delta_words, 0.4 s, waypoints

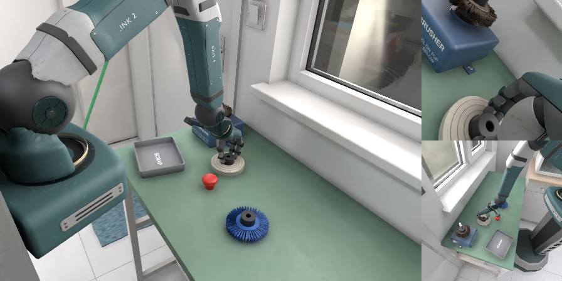R 74 585 808, 0 100 0, 67 0 74, 30, tips 15 23 124, 21 68 125, 4 68 126. Camera 625, 2 55 84, 100 -3 0

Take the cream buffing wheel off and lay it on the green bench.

R right 0 tipaway 0 open 15t500491500i500510500m501510500
